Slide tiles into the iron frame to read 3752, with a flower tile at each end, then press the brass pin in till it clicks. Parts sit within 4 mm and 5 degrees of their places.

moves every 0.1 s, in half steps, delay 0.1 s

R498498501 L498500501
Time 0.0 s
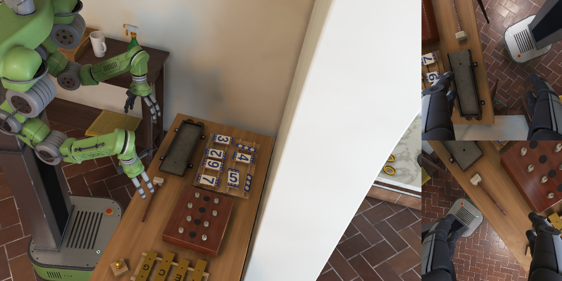C546 R452801486511598518563507422126t518426647i518574647m482574647r482426647e378773495 L446801580507597476412518545126t518574647i518426647m482426647r482574647e370769595

B504501502
B513502507
B526505514
B538507521
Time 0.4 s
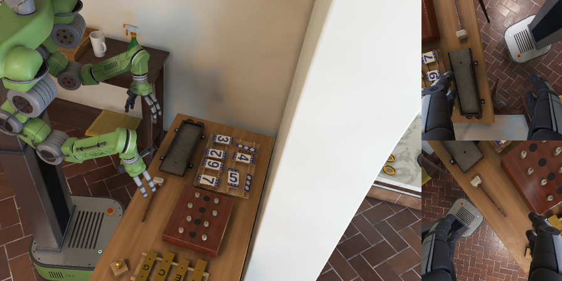C546 R455801488512598518564507423126t518426647i518574647m482574647r482426647e381773495 L447801582508597476412518544126t518574647i518426647m482426647r482574647e371769595

L513504502 B548509526
B553510529
B554511529
B550510527
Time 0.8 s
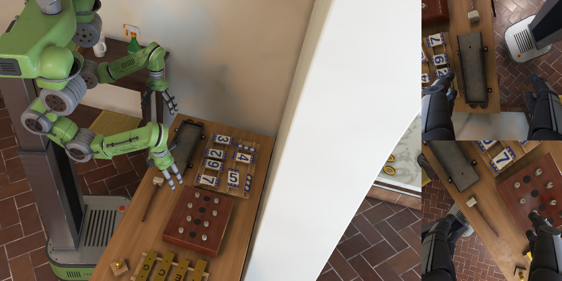C546 R481801499510598519569507428126t518426647i518574647m482574647r482426647e403773500 L466801592509597477409517537126t518574647i518426647m482426647r482574647e387769599

B543509524
B533507519
R489496497 B521504512
hold
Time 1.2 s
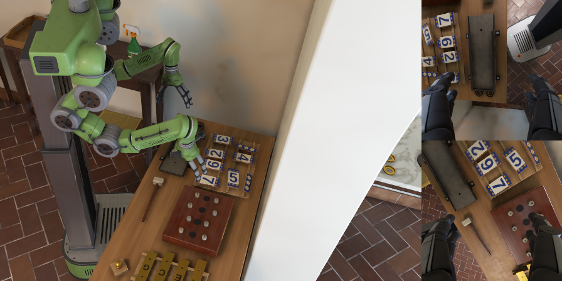C546 R501801510508598519574507433126t518426647i518574647m482574647r482426647e424773507 L480802602510597477406517531126t518574647i518426647m482426647r482574647e401769605

hold
hold
hold
hold
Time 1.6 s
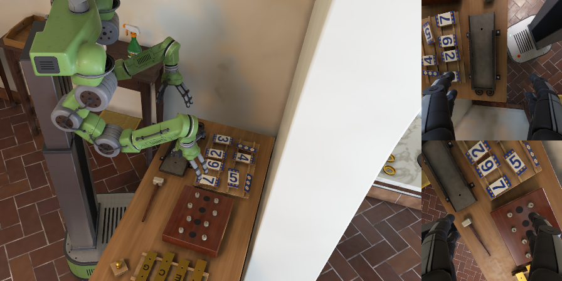C546 R500801510509598519574507433126t518426647i518574647m482574647r482426647e426773507 L479801602511597477406518531126t518574647i518426647m482426647r482574647e402769605

hold
hold
hold
hold
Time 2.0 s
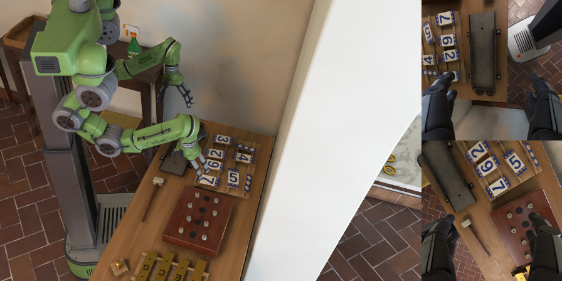C546 R501801511508598519574507433126t518426647i518574647m482574647r482426647e427773507 L480802603510597477406517531126t518574647i518426647m482426647r482574647e403769605

hold
R503498501500488500500t500503500i500497500m500497500r500503500 L513494499500498500500
R514500503500474500500t500509500i500491500m500491500r500509500 L540490501500496500500
R527500507500454500500t500512500i500488500m500488500r500512500 L572484503500494500500
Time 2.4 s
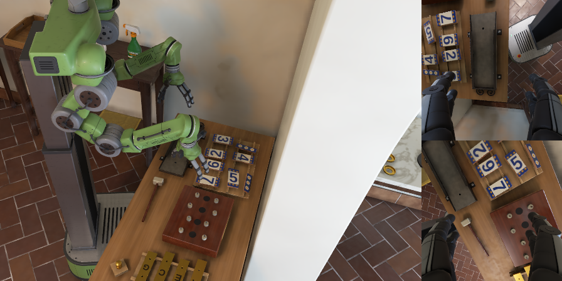C546 R501801511507598520578507437126t518428647i518572647m482572647r482428647e427772507 L482801602511597477406517530126t518574647i518426647m482426647r482574647e404769605

R537500511501438497500t500510500i500489500m500489500r500511500 L597478507500492500500
R542498512501428497500t500507500i500496500m500496500r500504500 L611472510500490500500
R541500510501426497500t500504500i500496500m500496500r500504500 L611468515499488498500
R538498510502426499500t500498501i500493501m500493501r500507501 L608466521501486497500
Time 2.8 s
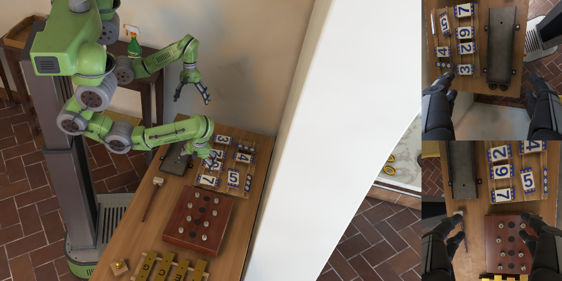C546 R509801513498598521597506477104t518441647i518560647m482560647r482440647e436767507 L502796604511597478404516524126t518574647i518426647m482426647r482574647e422767608

R537498511502426499500t500513502i500471500m500471500r500529500 L605462530501486497500
R538498512501426497500t500500499i500499499m500499499r500501499 L597460542501484497500
R538498512501426497500t500510500i500489500m500489500r500511500e533484504 L593456554501482497500e588460526
R539498511502426499500t500495498i500514499m500514499r500486499e530496503 L581454568501482497500e575454532
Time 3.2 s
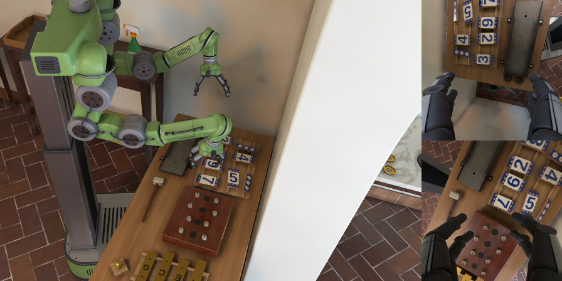C546 R517801515488598519595506530084t518446648i518546648m482546648r482454648e448758507 L524789611513597479402516514126t518574647i518426647m482426647r482574647e444761612

R539498511502424499500 L566452582501482497500
R540498513501424502500 L543452595501480497500
R539498514500426500500 L522452603501480497500
R536498513502426499500 L499454608501482497500
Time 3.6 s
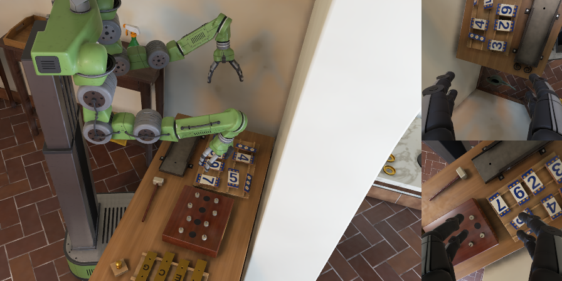C546 R526802517479597511566506575097t518443647i518556647m482556647r482444647e460753509 L537779628516597481401517501126t518574647i518426647m482426647r482574647e458751619

R535498512502426499500 L482458609501484497500
R535500512502426499500 L467462608502484499500
R535504512502426499500 L458466605500486500500
R534508510502426499500e536500521 L451466602500488500500
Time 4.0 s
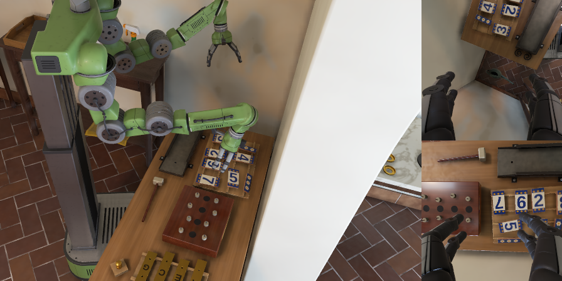C546 R534802520476597500518504598098t518443646i518557647m482557647r482443647e471746512 L533771651519597483402517490126t518574647i518426647m482426647r482574647e459744629

R531512509502426499500e531512521 L448470596500488500500
R528516509500426500500e524510521 L446472589503490501500
R528516509500426500500e520510521 L449476575503492501500
R526522508500426500500e514516520 L460484554500494500500
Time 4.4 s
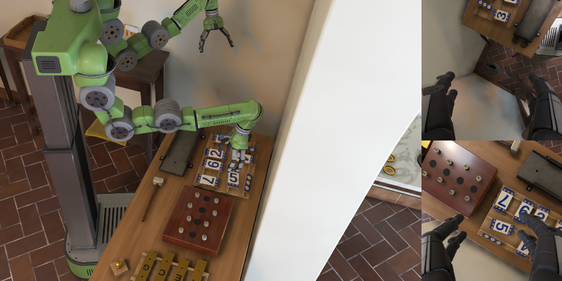C546 R541805522478597488465504594098t518443646i518557647m482557647r482443647e477746516 L523765671520597485403518482126t518574647i518426647m482426647r482574647e454738638

R523526507500426500500 L475490532500496500500
R522526505500426500500 L487494513
R521530504500426500500
R521532504502426499500 L498498497
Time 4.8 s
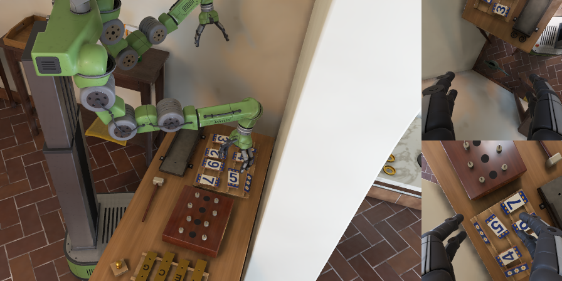C546 R547810523486597479422503563098t518443646i518557647m482557647r482443647e479749520 L519764677521597485404518480126t518574647i518426647m482426647r482574647e451736642

R520532507500426500500
R519532505500426500500
R519530505499426498500
R519532505499426498500
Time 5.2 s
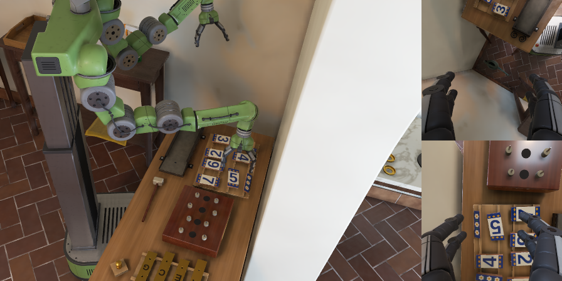C546 R552817524498597474401502514098t518443646i518557647m482557647r482443647e478752522 L519764677521597485404518480126t518574647i518426647m482426647r482574647e451736642

R519532505500426500500
R519532505500426500500e489512497
R521532504499426498500
R520532502499426498500
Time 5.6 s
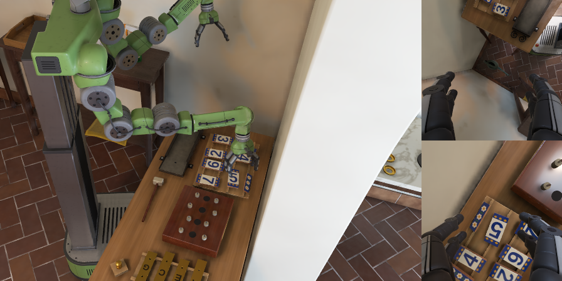C546 R557824526512596476408502461098t518443646i518557647m482557647r482443647e475756522 L519764677521597485404518480126t518574647i518426647m482426647r482574647e451736642

R520532502500426500500
R520530502500426500500
R520532502499426498500
R520530502501432497500
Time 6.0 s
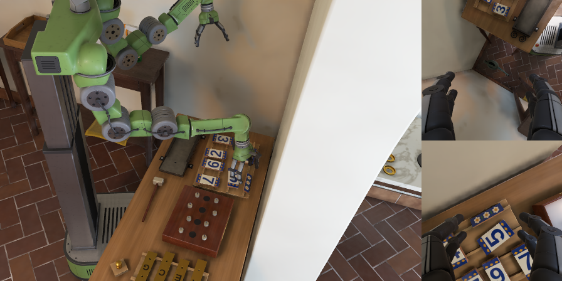C546 R562831527522596485441501419098t518443646i518557647m482557647r482443647e473759520 L519764677521597485404518480126t518574647i518426647m482426647r482574647e451736641

R517524501501440497500
R512516500501456497500
R506510499499472498500
R502504499
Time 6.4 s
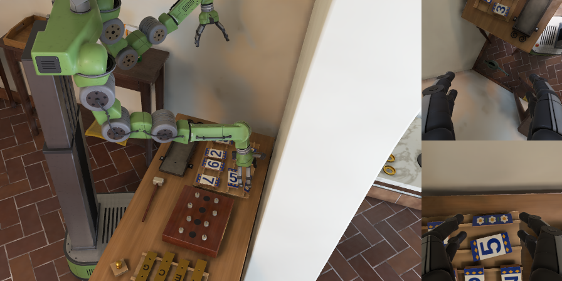C546 R565836528527596494475501403098t518443646i518557647m482557647r482443647e473761518 L519764677521597485404518480126t518574647i518426647m482426647r482574647e451736641

hold
hold
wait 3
R496498498 L497496495
L495496496
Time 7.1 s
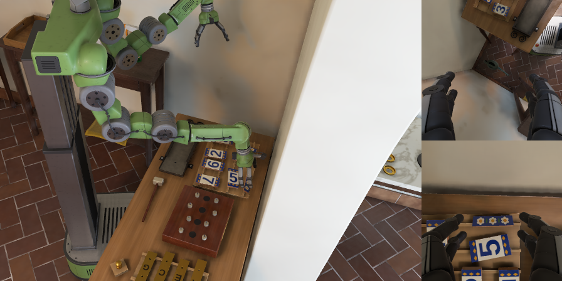C546 R566836528527596494478501402098t518443646i518557647m482557647r482443647e474761518 L519764677521597485404518480126t518574647i518426647m482426647r482574647e451736641

R496496498 L495496496
hold
hold
hold
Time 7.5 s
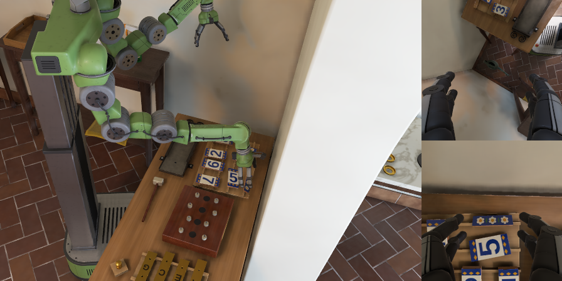C546 R565836528527596494478501402098t518443646i518557647m482557647r482443647e473761518 L518764677521597485404518480126t518574647i518426647m482426647r482574647e451735641

R506508494e504500500 Le496478493
R514518492500498500500e523502500
R520528490
R520532490
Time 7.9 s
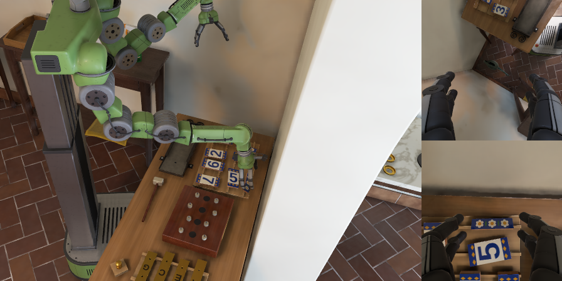C546 R568839527527596495479501402098t518443646i518557647m482557647r482443647e475761518 L518764677521597485404518480126t518574647i518426647m482426647r482574647e450732640

R514526492
R504520495
hold
R495502499
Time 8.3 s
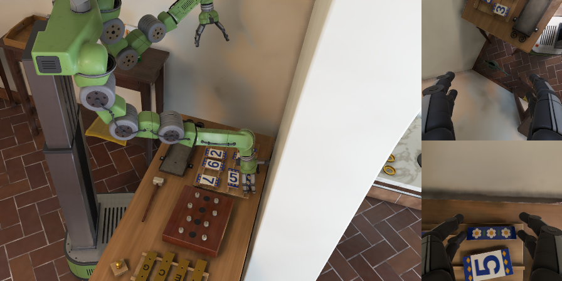C546 R570844526527596495479500402098t518443646i518557647m482557647r482443647e480761518 L519764677521597485404518480126t518574647i518426647m482426647r482574647e450733640

Re497514499 Le504498502
hold
hold
hold
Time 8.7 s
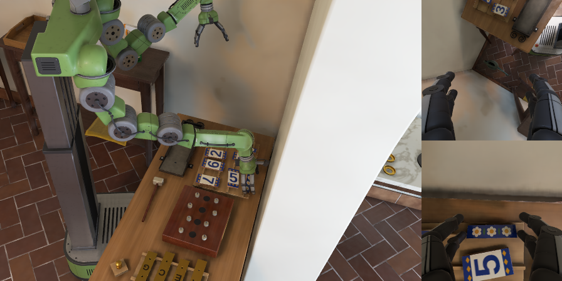C546 R570844526527596495479501402098t518443646i518557647m482557647r482443647e479764518 L518764677521597485404518480126t518574647i518426647m482426647r482574647e450733640

Rm500497500r500503500
Rm500479501r500521501
Rm500478501r500522501
Rm500478500r500522500
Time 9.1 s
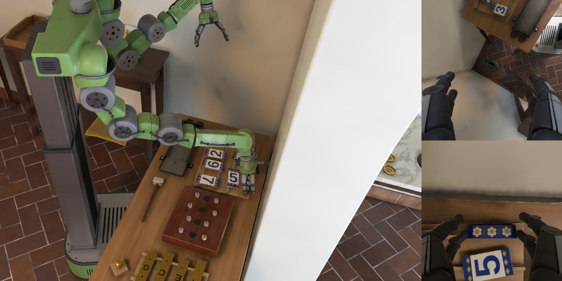C546 R570844526528596495479501402098t518443646i518557647m482552647r482448647e479764518 L518764677521597485404518480126t518574647i518426647m482426647r482574647e450732640

Rm500478498r500522498
hold
hold
hold
hold
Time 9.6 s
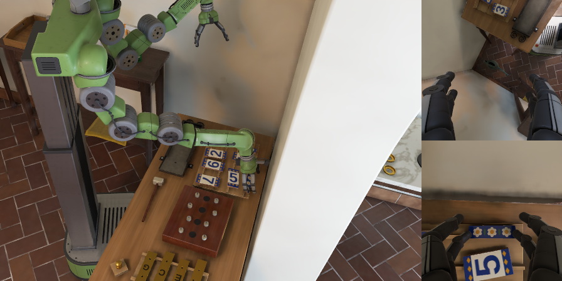C546 R571844526528596495479501402098t518443646i518557647m482548648r482452648e479763518 L518764677521597485404518480126t518574647i518426647m482426647r482574647e450732640

R492490498500502500500
R484474500499508498500
R461454505498524492500
R432450508496540489500
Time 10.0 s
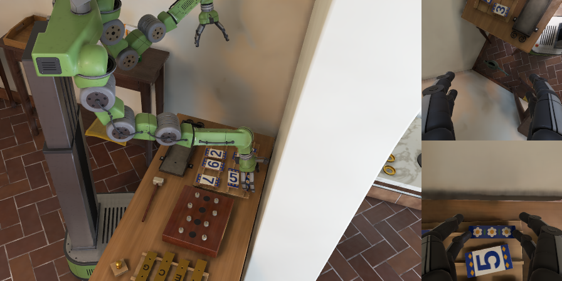C546 R569840527528596493475500403098t518443646i518557647m482548648r482452648e477764518 L519764677521597485404517480126t518574647i518426647m482426647r482574647e450732640

R407462512495550487500
R393478515492556486500
R386494517490558487500
R388500516488558488500
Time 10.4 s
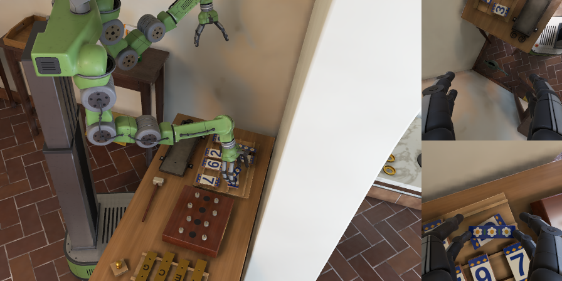C546 R549833529533592478442501418098t518443646i518557647m482548648r482452648e458770519 L518763677521597485404518480126t518574647i518426647m482426647r482574647e450732640

R390502515487558489500
R388502516485558490500
R388502516483556491500
R385500515483558494500
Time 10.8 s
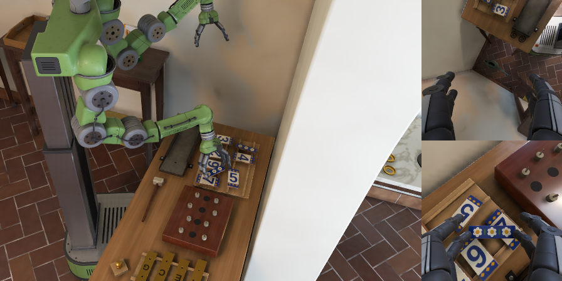C546 R527833532527586457415501448098t518443646i518557647m482548648r482452648e444774520 L519764677521597485404517480126t518574647i518426647m482426647r482574647e450732640

R387500514484558496500
R388502516482558497500
R388502516483558499500
R392502514482558501500
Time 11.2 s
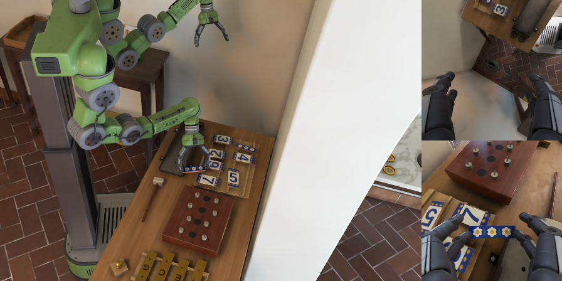C546 R503833535510579440401501485098t518443646i518557647m482548648r482452648e439773523 L518764677521597485404518480126t518574647i518426647m482426647r482574647e450732640

R401508513483554503500e513470525
R416516511486548504500
R439516507490534503500
R462516502493522504500
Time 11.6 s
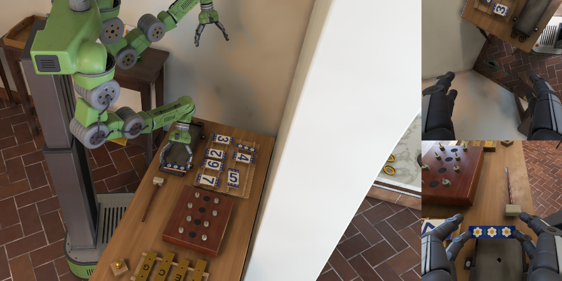C546 R484835537486572432402500521098t518443646i518557647m482548648r482452648e440768527 L518764677521597485404518480126t518574647i518426647m482426647r482574647e450732640

R483508499497512502500
R495504499
hold
Re502486503
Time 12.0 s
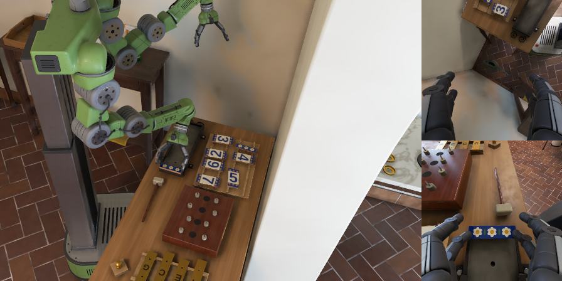C546 R481837538480571432404500527098t518443646i518557647m482548648r482452648e441768529 L519764677521597485404518480126t518574647i518426647m482426647r482574647e450732640

Re502484503
hold
hold
R500508504500498500500
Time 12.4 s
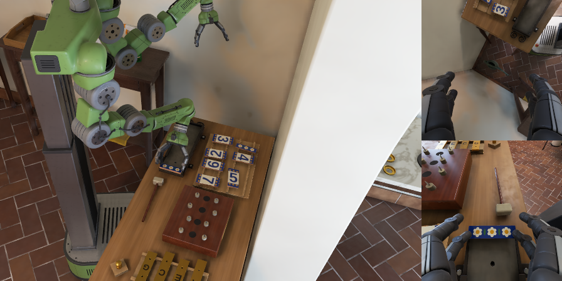C546 R481837538480571432404500527098t518443646i518557647m482548648r482452648e441767529 L518764677521597485404518480126t518574647i518426647m482426647r482574647e450732640

R502518511
R503522512502498499500
R504520514502498499500
R503514521
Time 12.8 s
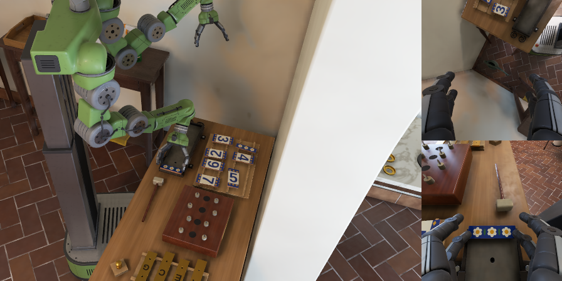C546 R481841540481571432403500526098t518443646i518557647m482548648r482452648e442769531 L518764677521597485404518480126t518574647i518426647m482426647r482574647e450732640

R506506529
R507504535
R510504536
R507504531
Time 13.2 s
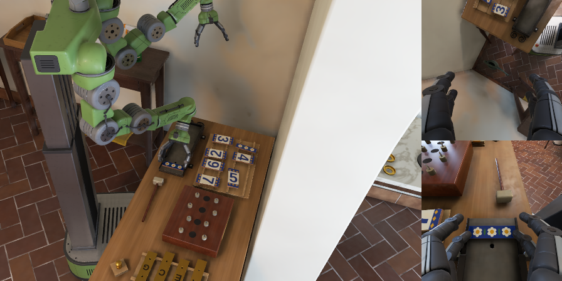C546 R483842547482571432403500526098t518443646i518557647m482548648r482452648e445770535 L518763677521597485404518480126t518574647i518426647m482426647r482574647e450732640

R504504523
R502504515
hold
hold
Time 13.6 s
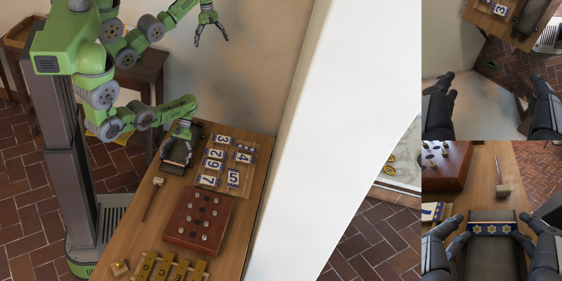C546 R484842551481571432403500526098t518443646i518557647m482548648r482452648e449769540 L518764677521597485404518480126t518574647i518426647m482426647r482574647e450732640

hold
Rm500509500r500491500
Rm500514499r500486499
R497502495m500517498r500483498
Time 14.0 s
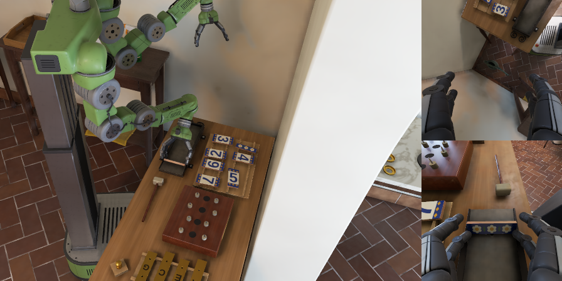C546 R484842551481571432403500526098t518443646i518557647m482549648r482451648e448769540 L518764677521597485404518480126t518574647i518426647m482426647r482574647e450732640

Rm500513498r500482496
Rm500501500r500488497
Rm500495501r500502500
Rr500509502
